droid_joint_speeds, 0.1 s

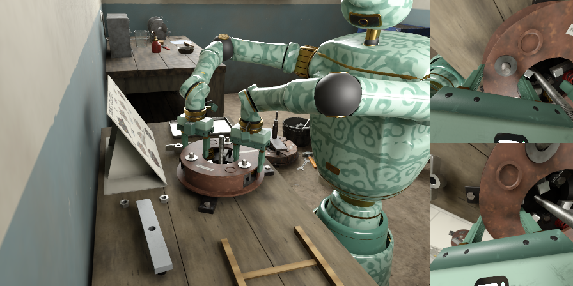R joints 112 45 -114 98 -110 87 -10, 531 -250 82, -1 -1 -100, -57 82 0, 69. L joints 112 -6 -109 89 124 -82 150, 422 -95 83, 0 -1 -100, 57 -82 0, 69. Torso joints 246. Base. Camera 907 631 582, -41 -80 -44, -90 45 2

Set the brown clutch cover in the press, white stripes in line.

[-0.10, -0.06, 0.00, -0.15, 0.03, -0.06, -0.07, 0.22, -0.10, -0.03, -0.04, -0.15, -0.02, 0.00, -0.11, 0.22, -0.001, 0.000, 0.000, 0.00]
